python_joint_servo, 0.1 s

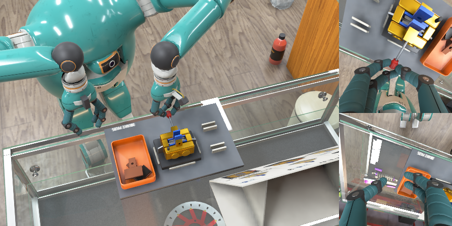R joints 154 76 -99 116 -60 89 153, 415 -172 148, 12 -4 -99, -7 100 -5, 36, tips 0 -27 146, 12 26 147, -12 26 146. L joints 141 53 -93 98 -59 85 -12, 460 53 91, 0 0 -100, 12 -99 0, 0, tips 0 7 143, 12 -16 147, -12 1 142. Torso joints 408. Camera 1065 -325 1054, -50 32 -81, 55 83 -1
right.servo_j([2.693, 1.322, -1.725, 2.024, -1.040, 1.558, 2.673])
right.gripper.move(0.036)
right.move_thumb(0.000, -0.027, 0.146)
right.move_index(0.012, 0.026, 0.147)
right.move_middle(-0.012, 0.026, 0.146)
left.servo_j([2.466, 0.928, -1.630, 1.719, -1.038, 1.477, -0.209])
left.gripper.move(0.000)
left.move_thumb(0.000, 0.007, 0.143)
left.move_index(0.012, -0.016, 0.147)
left.move_middle(-0.012, 0.001, 0.142)
torso.move(0.408)

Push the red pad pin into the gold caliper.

left.servo_j([2.462, 0.914, -1.628, 1.685, -1.039, 1.486, -0.226])
left.move_thumb(0.000, -0.009, 0.135)
left.move_index(0.012, 0.007, 0.136)
left.move_middle(-0.012, 0.008, 0.138)
